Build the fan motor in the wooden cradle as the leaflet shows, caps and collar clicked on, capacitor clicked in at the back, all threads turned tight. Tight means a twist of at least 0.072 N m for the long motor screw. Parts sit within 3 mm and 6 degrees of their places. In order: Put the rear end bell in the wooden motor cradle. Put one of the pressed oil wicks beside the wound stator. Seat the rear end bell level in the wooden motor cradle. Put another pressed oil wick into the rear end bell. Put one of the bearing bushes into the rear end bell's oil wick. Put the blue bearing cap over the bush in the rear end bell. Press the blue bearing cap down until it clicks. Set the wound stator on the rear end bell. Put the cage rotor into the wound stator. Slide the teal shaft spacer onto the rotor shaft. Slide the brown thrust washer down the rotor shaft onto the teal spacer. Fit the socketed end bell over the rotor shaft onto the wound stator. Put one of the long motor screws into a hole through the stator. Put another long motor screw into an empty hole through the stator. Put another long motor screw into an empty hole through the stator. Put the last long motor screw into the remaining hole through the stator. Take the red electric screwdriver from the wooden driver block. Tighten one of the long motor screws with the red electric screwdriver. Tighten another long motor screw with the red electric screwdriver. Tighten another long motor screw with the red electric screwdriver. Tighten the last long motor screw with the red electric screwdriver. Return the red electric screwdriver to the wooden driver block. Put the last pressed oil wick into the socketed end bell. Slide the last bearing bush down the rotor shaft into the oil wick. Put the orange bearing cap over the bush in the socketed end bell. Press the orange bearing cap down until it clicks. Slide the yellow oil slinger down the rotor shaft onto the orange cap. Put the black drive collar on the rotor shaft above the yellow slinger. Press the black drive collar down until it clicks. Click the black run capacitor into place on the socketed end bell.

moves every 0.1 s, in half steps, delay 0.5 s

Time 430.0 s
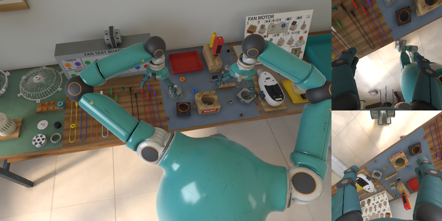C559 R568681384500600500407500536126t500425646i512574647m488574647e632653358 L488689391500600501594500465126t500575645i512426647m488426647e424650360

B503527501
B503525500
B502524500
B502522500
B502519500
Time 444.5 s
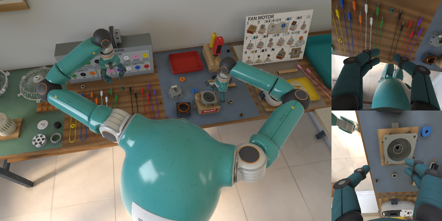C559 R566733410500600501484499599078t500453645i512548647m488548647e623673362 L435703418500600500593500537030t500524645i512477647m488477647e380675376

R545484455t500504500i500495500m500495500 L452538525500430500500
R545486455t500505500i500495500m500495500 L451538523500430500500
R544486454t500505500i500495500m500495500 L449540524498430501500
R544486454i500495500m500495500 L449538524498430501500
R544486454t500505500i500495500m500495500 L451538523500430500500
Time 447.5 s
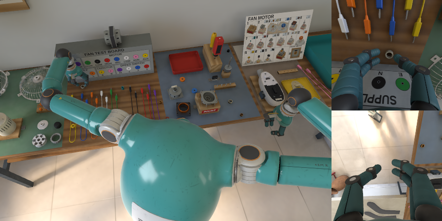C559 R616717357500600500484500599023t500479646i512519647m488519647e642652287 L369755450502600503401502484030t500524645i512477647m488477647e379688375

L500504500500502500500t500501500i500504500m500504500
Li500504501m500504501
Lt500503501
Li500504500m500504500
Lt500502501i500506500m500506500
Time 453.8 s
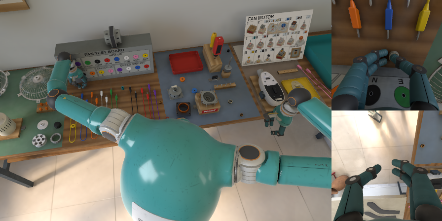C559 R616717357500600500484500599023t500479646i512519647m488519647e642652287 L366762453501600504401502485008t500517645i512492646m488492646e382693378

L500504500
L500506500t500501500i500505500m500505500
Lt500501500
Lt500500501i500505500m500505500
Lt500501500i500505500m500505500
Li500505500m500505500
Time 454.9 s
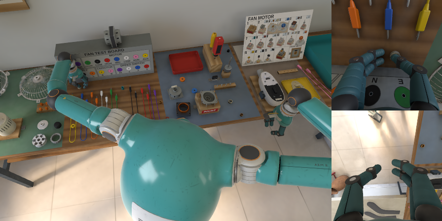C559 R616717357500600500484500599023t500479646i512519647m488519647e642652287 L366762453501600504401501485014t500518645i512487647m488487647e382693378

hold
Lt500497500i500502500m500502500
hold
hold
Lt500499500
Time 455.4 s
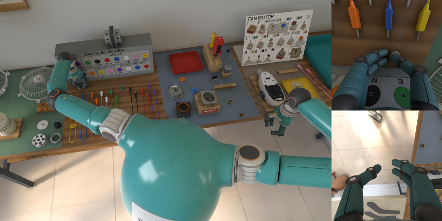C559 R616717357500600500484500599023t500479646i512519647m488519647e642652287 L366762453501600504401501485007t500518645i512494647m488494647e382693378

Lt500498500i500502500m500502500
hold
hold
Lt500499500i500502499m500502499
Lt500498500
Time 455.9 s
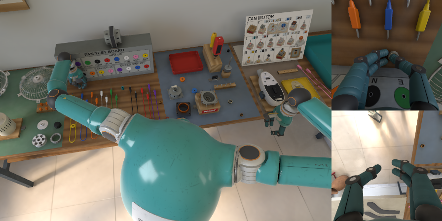C559 R616717357500600500484500599023t500479646i512519647m488519647e642652287 L366763453501600504401501485002t500514644i512496646m488496646e382694378

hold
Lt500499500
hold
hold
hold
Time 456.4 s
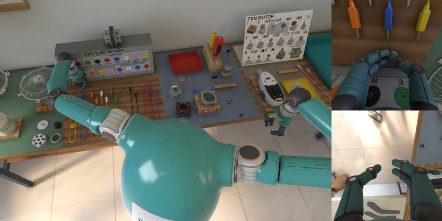C559 R616717357500600500484500599023t500479646i512519647m488519647e642652287 L366763453501600504401501485000t500513644i512497646m488497646e382694378

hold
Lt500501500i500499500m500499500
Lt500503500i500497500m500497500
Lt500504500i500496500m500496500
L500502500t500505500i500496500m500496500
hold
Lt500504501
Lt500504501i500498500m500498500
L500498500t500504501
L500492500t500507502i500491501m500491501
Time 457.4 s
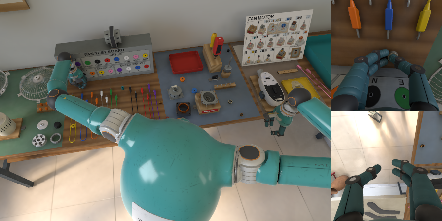C559 R616717357500600500484500599023t500479646i512519647m488519647e642652287 L366763453501600504401502485000t500513644i512496645m488496645e382694378

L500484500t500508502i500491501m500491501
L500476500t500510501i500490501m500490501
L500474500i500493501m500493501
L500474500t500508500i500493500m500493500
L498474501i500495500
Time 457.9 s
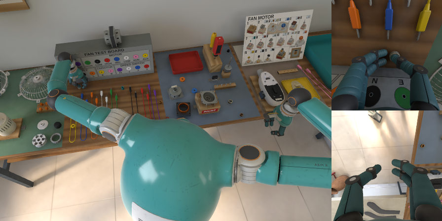C559 R616717357500600500484500599023t500479646i512519647m488519647e642652287 L366762453501600504401501485008t500518644i512493645m488493645e382693378

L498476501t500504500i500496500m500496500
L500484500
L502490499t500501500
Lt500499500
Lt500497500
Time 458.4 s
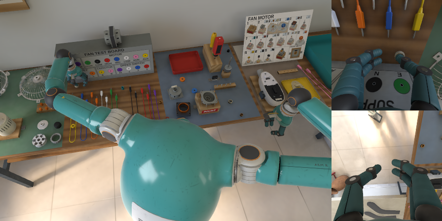C559 R616717357500600500484500599023t500479646i512519647m488519647e642652287 L366757453501600504401502485032t500530646i512481646m488481647e381690378

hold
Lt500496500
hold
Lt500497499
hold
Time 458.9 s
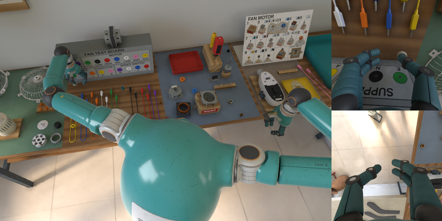C559 R616717357500600500484500599023t500479646i512519647m488519647e642652287 L366753453501600504401502485039t500534646i512477646m488477646e381688377

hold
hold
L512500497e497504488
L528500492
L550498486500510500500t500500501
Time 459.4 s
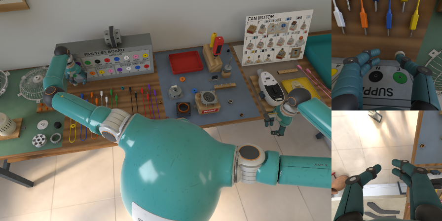C559 R616717357500600500484500599023t500479646i512519647m488519647e642652287 L366753453501600504401502485035t500529646i512477646m488477646e381688377

L567496482501524497500
L574498480501532497500
L577498480499536498500t500501500
L578496482498540497500
L578498482498540497500
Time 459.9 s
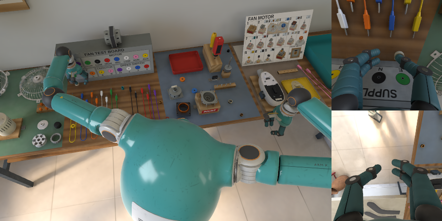C559 R615717357500600500484500599023t500479646i512519647m488519647e642652287 L369753452501600504401502485033t500528645i512477646m488477646e380688376

L577498480498540497500e501508502
L579498479498540497500e502508503
L578498482500538496500
L580498481498538497500
L578498482499540498500
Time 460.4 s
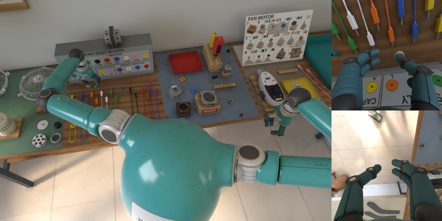C559 R616717357500600500484500599023t500479646i512519647m488519647e642652287 L389752447503600503401503514034t500528646i512477646m488477646e378685372

L578498482499540498500
L577498480498538497500
L577498480498538497500
L578498482496540498500
L578498482497540499500
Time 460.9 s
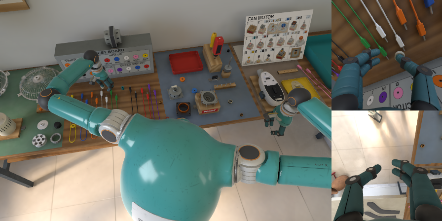C559 R615717357500600500484500599023t500479646i512519647m488519647e642652287 L410752442506600499413505548035t500529646i512477646m488477646e379685373

L580498481499540498500t500499500
L580498481499540498500
L578498482497540499500
L578498482497538499500e542544545
L578498482497538499500
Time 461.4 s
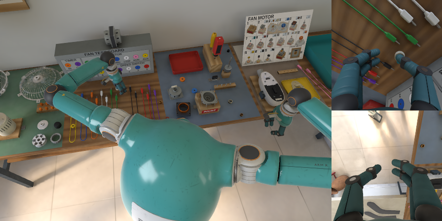C559 R615717357500600500484500599023t500479646i512519647m488519647e642652287 L431752437506600495436508576035t500529646i512477646m488477646e382688380

L580498481497540499500
L580496481497540499500e552514550
L579498479497540499500t500501500e554504549
L580498481497538499500e558498551
L578498482497538499500e563500548
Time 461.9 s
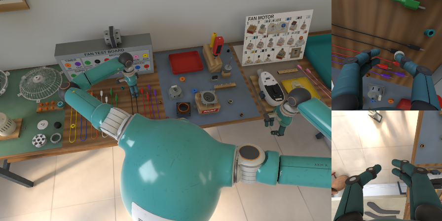C559 R616717357500600500484500599023t500479646i512519647m488519647e642652287 L453751432504600491468509594034t500528646i512477646m488477646e391697391

L578500482497540499500e567496548
L580498481498540501500e570484548
L579500479498538501500e575484545
L577496480498538501500e576484540
L577498480497534499500e579486536
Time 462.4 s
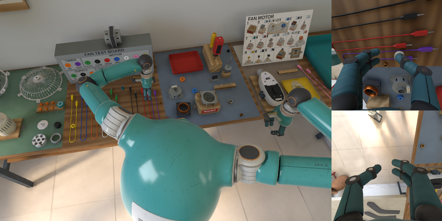C559 R615717357500600500484500599023t500479646i512519647m488519647e642652287 L472750427500599488500512599034t500528646i512477646m488477646e406702405

L574498482497528499500e575496526
L559498485500516500500
L539498490
R500502500 L517502494500500500500
L506500499t500499499
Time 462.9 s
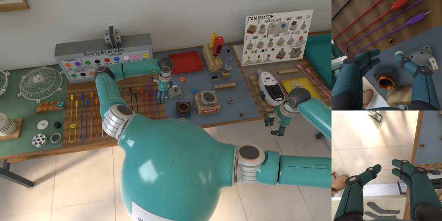C559 R616717357500600500484500599023t500479646i512519647m488519647e642652287 L495750421494599487539514591035t500529646i512477646m488477646e426699417

hold
hold
hold
hold
L499506503t500501501
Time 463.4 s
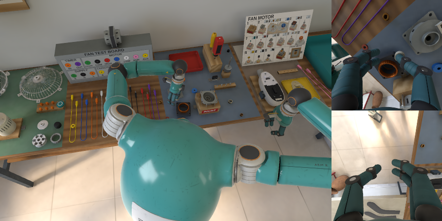C559 R616717357500600500484500599023t500479646i512519647m488519647e642652287 L509750418492599488550515585035t500529646i512477646m488477646e439699421

L499514506
L498524508
L498530508
L499532506
L499528503
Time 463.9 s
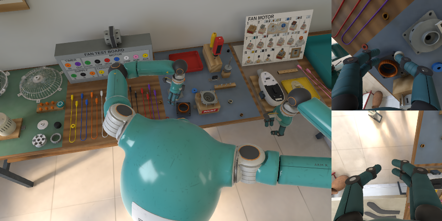C559 R616717357500600500484500599023t500479646i512519647m488519647e642652287 L509750418492599488550515585034t500528645i512477646m488477646e440699421

L500524500
L500522500
L500518500
L500512500
L500506500
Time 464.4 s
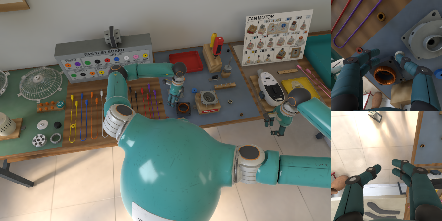C559 R616717357500600500484500599023t500479646i512519647m488519647e642652287 L508756419492599487550515585035t500529646i512477646m488477646e439702420

Lt500499500
hold
hold
hold
L501500497
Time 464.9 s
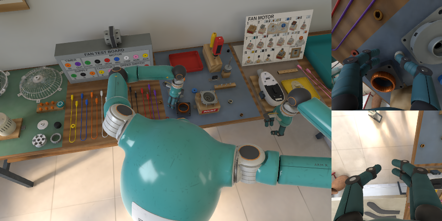C559 R616717357500600500484500599023t500479646i512519647m488519647e642652287 L508762420492599488550515585035t500529646i512477646m488477646e439704419

L500502496
L500504493
L499504491
L501502490t500501500
L502502492
L501502494
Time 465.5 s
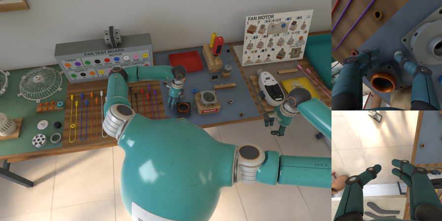C559 R616717357500600500484500599023t500479646i512519647m488519647e642652287 L508762419492599488550515585034t500528646i512477646m488477646e439704419

L500502496
Lt500501500
hold
hold
hold
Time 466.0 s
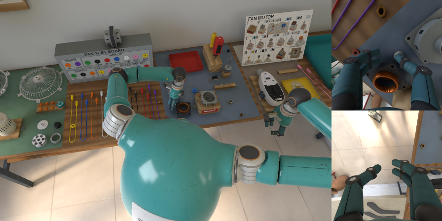C559 R616717357500600500484500599023t500479646i512519647m488519647e642652287 L508762417492599488550515585034t500528645i512477646m488477646e439705419

hold
L501500497
L501496497
L502494499
L500492500
L500490500
L500490500t500499500
L500492500
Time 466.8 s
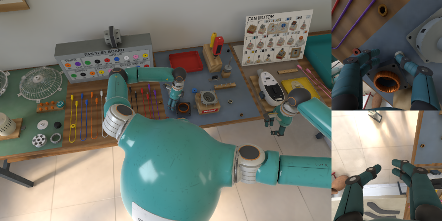C559 R616717357500600500484500599023t500479646i512519647m488519647e642652287 L508762417492599488550515585035t500529645i512477646m488477646e439705419

L500492500t500498500
L500494500
L500496500
hold
hold
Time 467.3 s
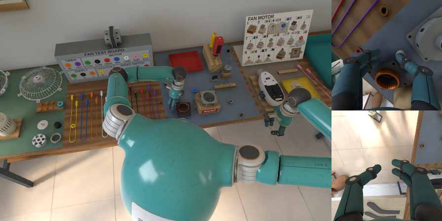C559 R616717357500600500484500599023t500479646i512519647m488519647e642652287 L508760417492599488550515585035t500530645i512477646m488477646e439704419

hold
R495508515 L500486500
R488518533i500501500m500501500 L498470501
R480532559 L489446502
R472542581t500499500i500502500m500502500 L474432507502500499500t500495500i500501500m500501500e474450507
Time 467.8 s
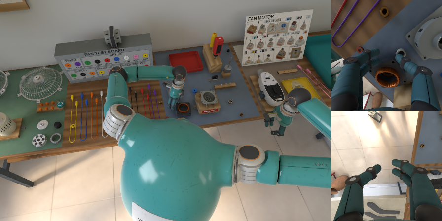C559 R616717357500600500484500599023t500479646i512519647m488519647e642652287 L508759417492599488550515585034t500528646i512477646m488477646e439703420

R467548591i500501500m500501500e510542614 L445432510503500498500t500497500m500502500e442442498
R465550592i500501500m500501500 L420440515505500497500t500496499i500503499m500503499e415446484
R465550592t500499500i500501500 L404446512504500495500t500499500i500501500m500501500
R465550592t500499500m500501500 L403450511504500495500t500496499i500502500m500502500
R468550593 L405450507505500497500t500498501i500500501m500500501
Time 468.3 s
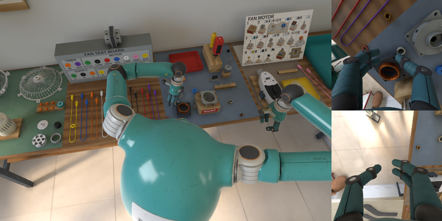C559 R613722366500600500484500599023t500479646i512520647m488520647e644656296 L507750417492599488550515585034t500528646i512477646m488477646e438700421

R466550594t500499500i500501500m500501500 L405450502506500499500t500498500i500501500m500501500
R466550594 L404450496505500497500t500501500i500499500m500499500
R467550591t500499500i500501500m500501500 L406450492505500497500t500499500i500501500m500501500
R467548591 L408450489507500496500
R469546587e446530576 L412452487505500497500
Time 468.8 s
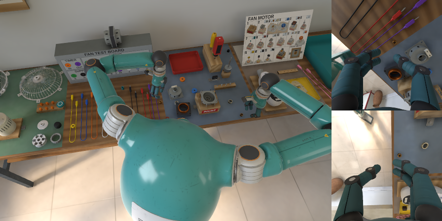C559 R604736391500600499484501599026t500478646i512521647m488521647e644668326 L485735420496600493551508586026t500523645i512479646m488479646e416686415

R476536567 L432464488503500498500
R485524544 L455476492
R493512523 L479488497
hold
hold
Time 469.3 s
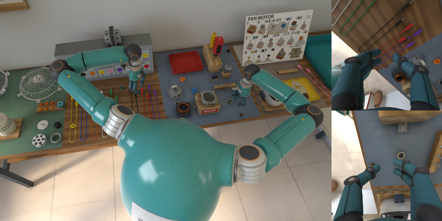C559 R595749416500600499484501599028t500477646i512522647m488522647e633680350 L460721418499600499551501586024t500521645i512480646m488480647e392666395

hold
R502510499
R503522501503500501500t500501500i500499500m500499500
R501536502
R500540500503500501500t500502499m500498499
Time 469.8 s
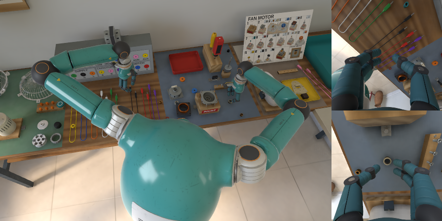C559 R592754424500600500484500599028t500477646i512522647m488522647e626684359 L451717417500600500551500586024t500521645i512480646m488480647e387652380

R500534500t500501500i500499500m500499500
R500520500
hold
R500502500502500499500
R500500500t500504500i500495500m500495500
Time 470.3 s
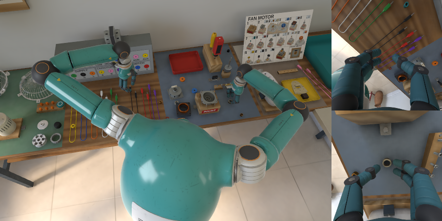C559 R593759424500600501484499599027t500477646i512522647m488522647e626686358 L451717417500600500551500586024t500521645i512480646m488480647e387653380

Rt500505500m500494500
Rt500505500i500494500m500494500
Rt500505500i500494500m500494500
Rt500501500i500494500m500494500
Rt500503499i500498499m500498499
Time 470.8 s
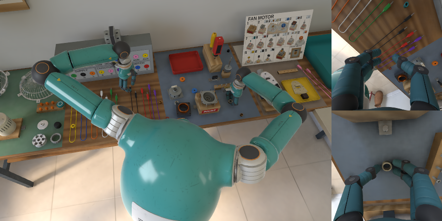C559 R593763424500600502484498599025t500478646i512521647m488521647e626689358 L451717417500600500551500586024t500521645i512480646m488480647e387653380

Rt500506498i500497498m500497498
Ri500498498
Rt500507498i500496499m500496499
hold
hold
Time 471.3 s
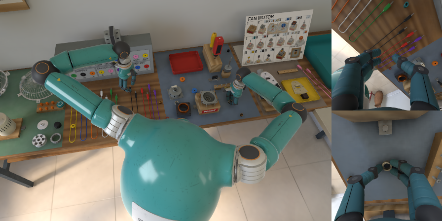C559 R593763424500600503484497599015t500482646i512515648m488514648e626689358 L451717417500600500551500586024t500521645i512480646m488480647e387653380

Rt500503499i500498499m500498499
Rt500499500i500500499m500500499
Rt500498500i500502500m500502500
Rt500497500i500503500m500503500
Ri500503500m500503500
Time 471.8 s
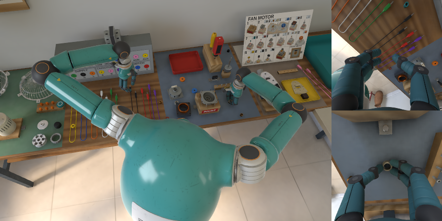C559 R593763424500600502484498599014t500484646i512515647m488515647e626689358 L451717417500600500551500586024t500521645i512480646m488480647e387653380

Rt500498500
Ri500501500
hold
R500502500
R500504500t500501500
R500504500t500506500i500494500m500494500
hold
Rt500506500i500494500m500494500
Rt500504498i500498499m500498499
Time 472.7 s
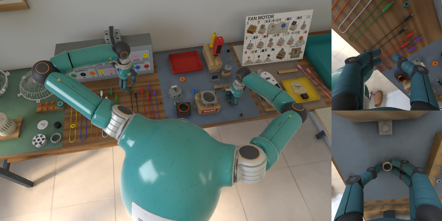C559 R593763424500600502484498599021t500480646i512519647m488518647e626689358 L451717417500600500551500586024t500521645i512480646m488480647e387653380

Rt500506497i500496498m500497498
hold
Rm500496498
hold
hold
